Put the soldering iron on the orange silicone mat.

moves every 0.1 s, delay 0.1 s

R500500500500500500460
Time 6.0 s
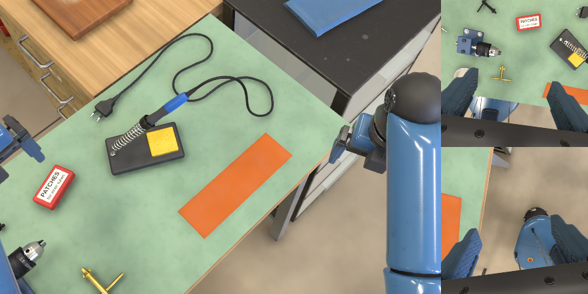C563 R566685338497600505594504466094e567650259 L434640311496599511567495574094e464612236

R494498501501501501460
R485494502501502501460
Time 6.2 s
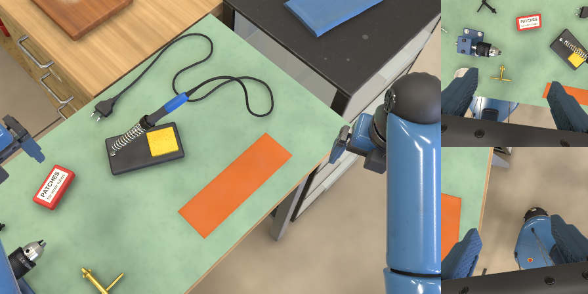C563 R566685338497600506594505466094e567650259 L434640311496599511567495574094e464612236

R474490504502504502500
R463487506504506504460
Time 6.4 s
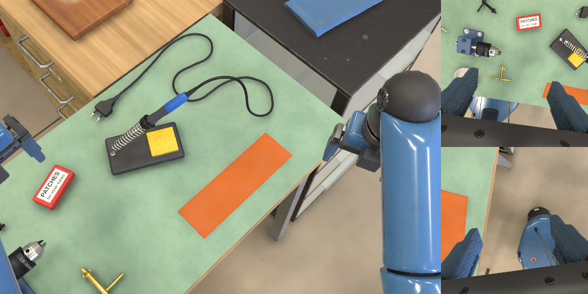C563 R561683339497600507593506464084e566650259 L434640311496599511567495574094e464612236

R457485508505508505473
R454484508506509505500
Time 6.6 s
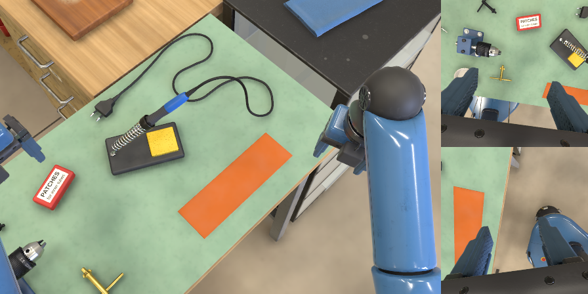C563 R552680340494599510591510459056e565650259 L434640311496599511567495574094e464612236

R453484509506510506500
R453484509506511507500
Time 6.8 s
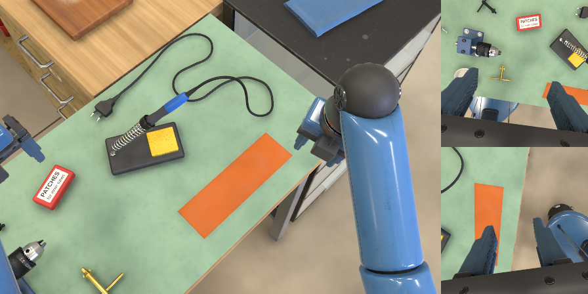C563 R542677342491598516587515453050e564650261 L434640311496599511567495574094e464612236

R454485510507511507500
R454486510507510506500
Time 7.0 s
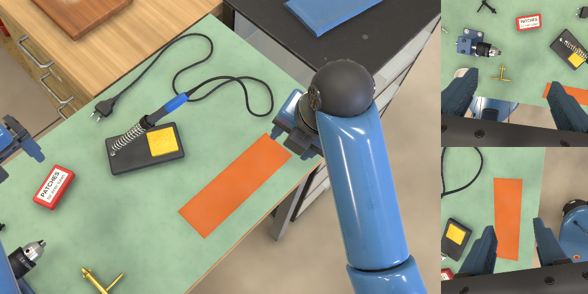C563 R531673344488597521582522447050e562649262 L434640311496599511567495574094e464612236

R453486510507510506500
R453487511507510507500
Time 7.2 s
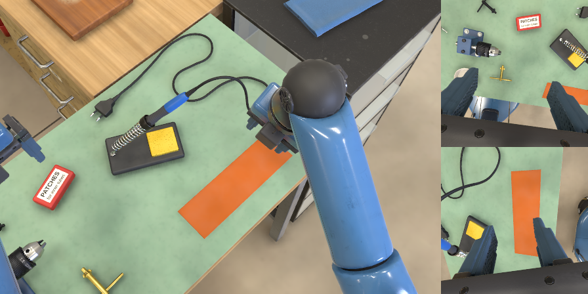C563 R521670347486595528576528442050e559649264 L434640311496599511567495574094e464612236

R453489512506510506500
R453490512506510506500
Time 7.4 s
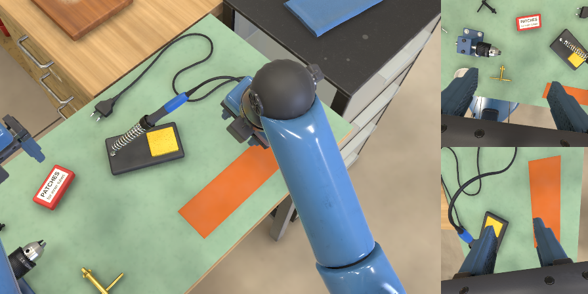C563 R510667349484593534570535437050e556648266 L434640311496599511567495574094e464612236

R453492513506509506500
R455496514505507505500
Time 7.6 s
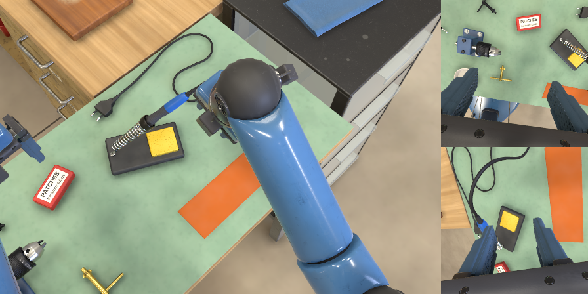C563 R499665352483590539563541434050e552647268 L434640311496599511567495574094e464612236

R462500513504505503500
R472503511
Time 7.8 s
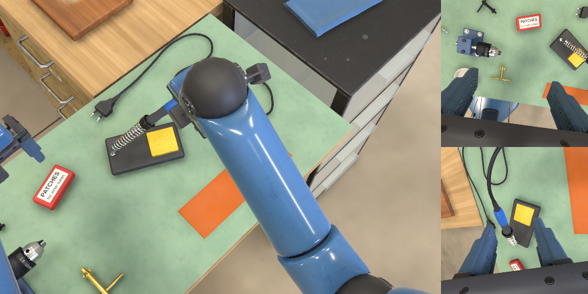C563 R489665355482589543558545432050e547645271 L434640311496599511567495574094e464612236

R484503507501501501500
R495501502
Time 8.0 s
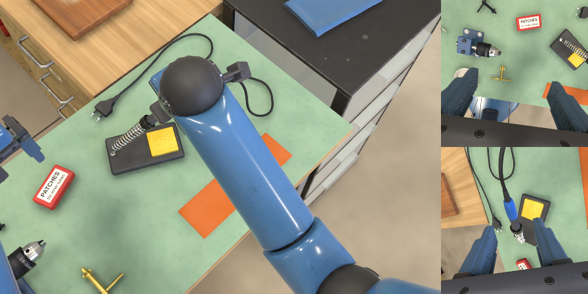C563 R484666357482588544557546432050e543643274 L434640311496599511567495574094e464612236

L501499499
hold
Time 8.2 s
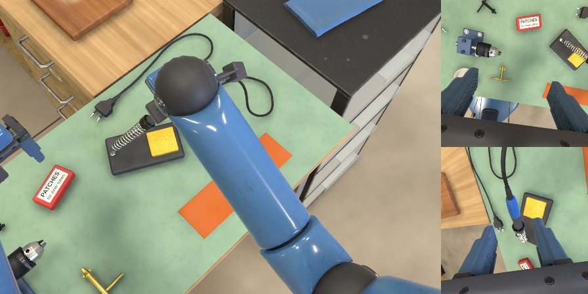C563 R483666357482588544557546432050e542643274 L434640311496599511567495574094e464612236

hold
R500500500
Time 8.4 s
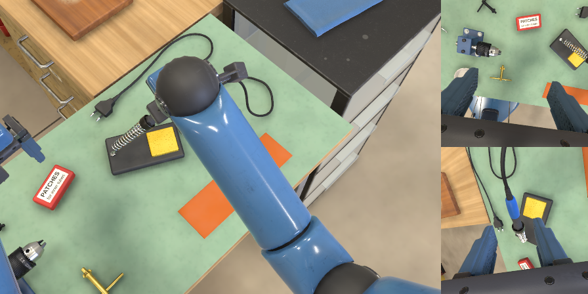C563 R484666357482588545557546432050e542643274 L434640311496599511567495574094e464612236

R499502501
R498508504
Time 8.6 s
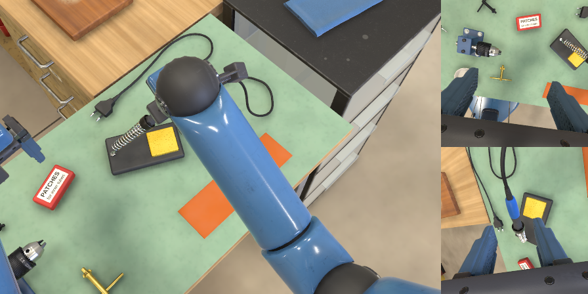C563 R483666357482588545557546432050e542643274 L434640311496599511567495574094e464612236

R497514507
R496520511
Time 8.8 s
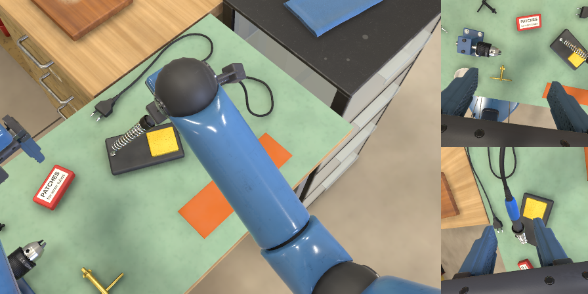C563 R483669359482588544557546432050e542643274 L434640311496599511567495574094e464612236

R496524512500499500500
R496522511
